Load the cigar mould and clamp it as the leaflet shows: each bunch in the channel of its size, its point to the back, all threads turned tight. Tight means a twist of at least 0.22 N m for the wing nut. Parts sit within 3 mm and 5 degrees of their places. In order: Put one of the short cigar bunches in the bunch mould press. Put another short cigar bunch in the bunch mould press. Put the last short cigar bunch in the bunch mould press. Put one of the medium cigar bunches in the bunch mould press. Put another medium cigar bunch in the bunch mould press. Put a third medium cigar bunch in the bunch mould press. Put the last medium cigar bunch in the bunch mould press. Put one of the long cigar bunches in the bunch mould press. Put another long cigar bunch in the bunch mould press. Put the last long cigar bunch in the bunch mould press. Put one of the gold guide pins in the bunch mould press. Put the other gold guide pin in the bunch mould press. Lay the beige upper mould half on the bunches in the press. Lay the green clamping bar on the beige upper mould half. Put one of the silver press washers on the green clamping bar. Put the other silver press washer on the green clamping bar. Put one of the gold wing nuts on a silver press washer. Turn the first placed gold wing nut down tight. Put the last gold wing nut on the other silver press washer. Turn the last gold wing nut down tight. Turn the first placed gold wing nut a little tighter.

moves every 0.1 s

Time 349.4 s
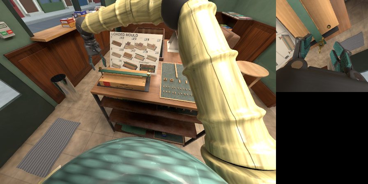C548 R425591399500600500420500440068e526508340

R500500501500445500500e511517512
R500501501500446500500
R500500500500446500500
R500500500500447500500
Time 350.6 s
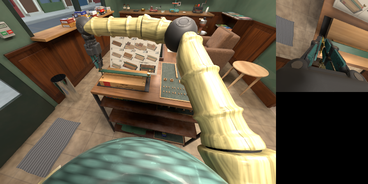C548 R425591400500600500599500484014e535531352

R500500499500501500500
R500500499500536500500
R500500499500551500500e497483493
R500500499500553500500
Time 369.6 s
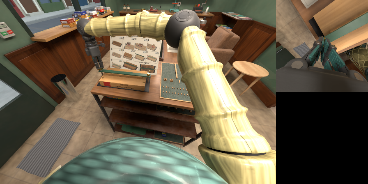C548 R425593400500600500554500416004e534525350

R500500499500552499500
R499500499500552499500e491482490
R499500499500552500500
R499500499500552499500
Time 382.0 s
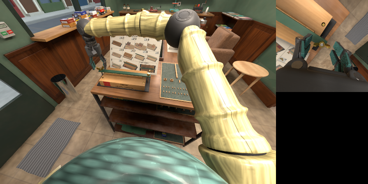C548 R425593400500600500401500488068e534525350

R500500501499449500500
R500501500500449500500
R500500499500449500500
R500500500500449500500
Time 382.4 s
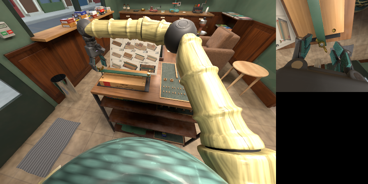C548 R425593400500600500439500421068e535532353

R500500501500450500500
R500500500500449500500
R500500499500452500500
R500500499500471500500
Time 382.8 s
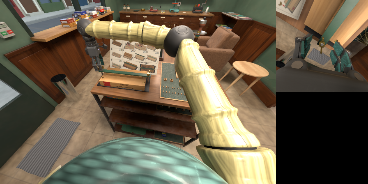C548 R425593400500600500520500402068e536537355

R500500500500490499500
hold
R499500499500500500460
R500500500500501500460
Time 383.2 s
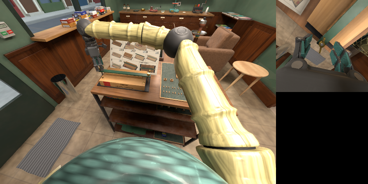C548 R425593400501600500528500404068e536538355

R500500500500501500460
R500500500500500500460
R500500500500500500475
hold
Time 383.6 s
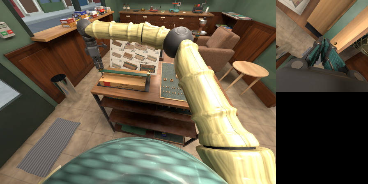C548 R425593400501600500528500404004e536538355

hold
hold
R500499500500503500500
R500499500500517500500
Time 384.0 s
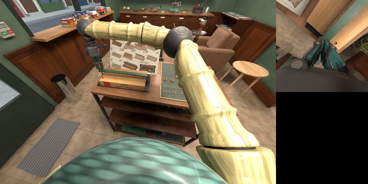C548 R425593400501600500523500403004e536538355

R500499500500533500500
R500499500500540500500
R500499500501538500500
R500499500501523500500
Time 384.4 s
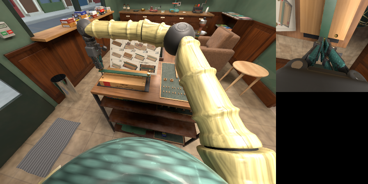C548 R425593400501600500469500405004e535534354

R500499500500508500500
hold
hold
R500499500500517500500
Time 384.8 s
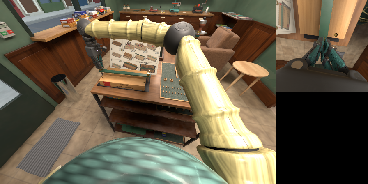C548 R425593400501600500463500407004e535534353

R500499500500535500500
R500499500501541500500
R500499500501538500500
R500499500501523500500
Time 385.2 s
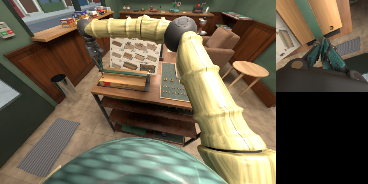C548 R425593400501600500419500441004e535530352

R500499500501508500500
hold
hold
R500499500500517500500
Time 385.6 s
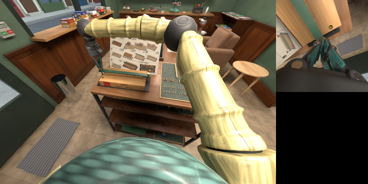C548 R425593400501600500415500447004e534529352

R500499500501535500500
R500499499501541500500
R500499499501538500500
R500499499501524500500
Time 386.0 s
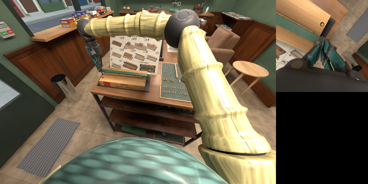C548 R425593400500600499400500500004e533525350

hold
hold
hold
R500499499501517500500
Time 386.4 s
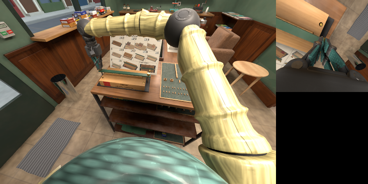C548 R425593400500600499400500506004e533524349

R500499499501535500500
R499500499501541499500
R499500499501539499500
R499499499501524499500
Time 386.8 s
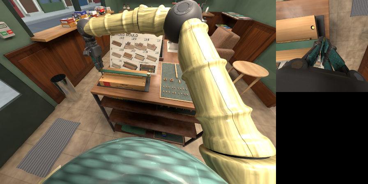C548 R425593400500600499416500555004e531519347

R500499499501509499500
hold
hold
R499500499501519500500
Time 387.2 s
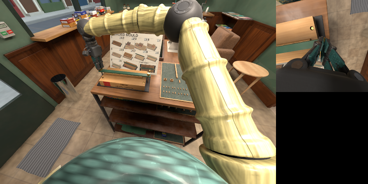C548 R425593400500600499423500564004e531519347

R499500499501534499500
R499500499501526499500
hold
hold
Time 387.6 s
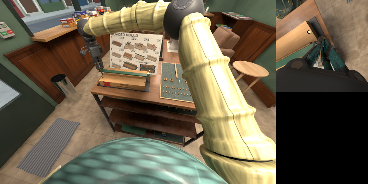C548 R425593400500600500443500582004e530516345

hold
R500500500500500500500
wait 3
R499500499500500500524
hold
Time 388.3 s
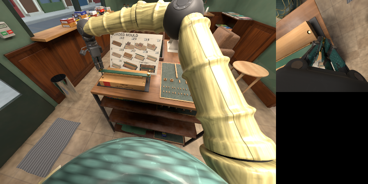C548 R425593400500600500443500582010e530516345

hold
R500499500
hold
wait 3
R500497500
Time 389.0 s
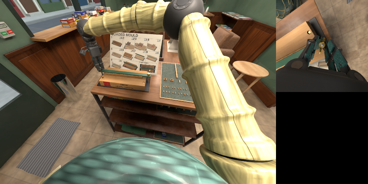C548 R425593400500600500443500582030e530516345

R501493500500498499500
R505486499500493499500
R511481497500487500500
R521483496500477500500
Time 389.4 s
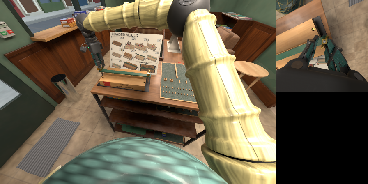C548 R428587399501600500431500573030e533513344

R530490495500466500500
R536496494500458500500
R540499494499453500510
R541499493499451500500
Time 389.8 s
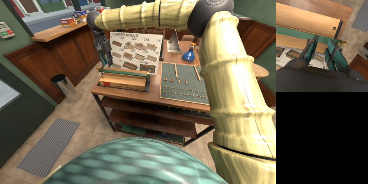C548 R444585396500600500401500515033e551515346

R541500493499451499500
R542500493500450499500
R542500493499450500500
R543500493499450499500
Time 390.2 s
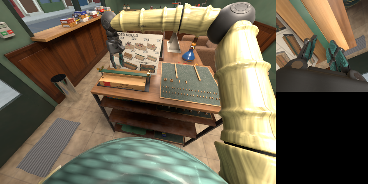C548 R461585393500600501413500451040e572520347

R543500493499450499500
R541500493499450499500e542520497
R542500493499450499500e542522496
R542500493499450499500
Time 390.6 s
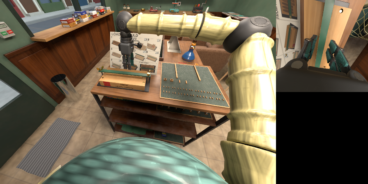C548 R481585390500600501481501402040e591529345

R541500493500450499500
R541500492499451499500
R540500493499452499500e536519489
R540501494499453499500e536520488
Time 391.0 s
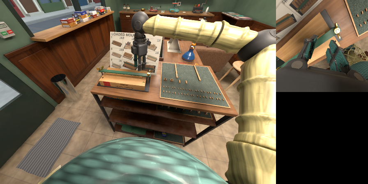C548 R500585386500600501553501415040e608536341

R538500494499455499500e531517488
R532500494499461499500
R524500495499470499500
R514500497500481499500
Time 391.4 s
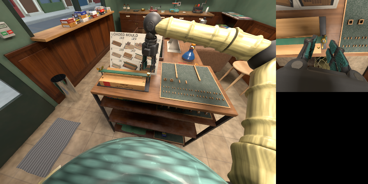C548 R512585384500600500589500454040e620542335

R507500499500491500500
R502500500500497500500
hold
hold
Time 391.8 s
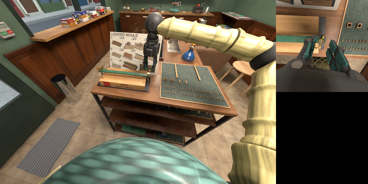C548 R514585384500600500591500459040e622543334

hold
hold
R500504499499500499488
R499509499499499499478
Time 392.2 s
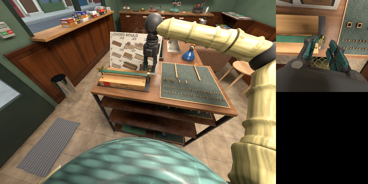C548 R514586384501600500591499459035e622543335

R498514499
R498516499
R499514499
R500509499
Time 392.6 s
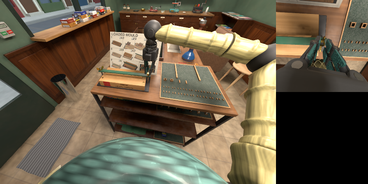C548 R513592384501600500591499459018e622546335

R500504500
hold
hold
hold
R500500500500500500482
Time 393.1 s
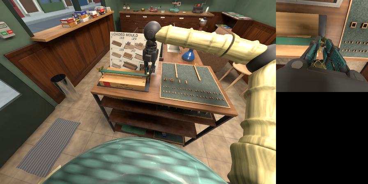C548 R513593384501600500591499459018e622546335

hold
hold
hold
hold
hold
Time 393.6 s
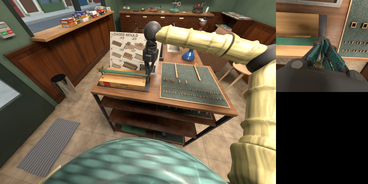C548 R513593384501600500591499459004e622546335

R500499499500509500500e500500500
R500499499500523500500
R500499499500534500500
R500499499500537500500e500493498
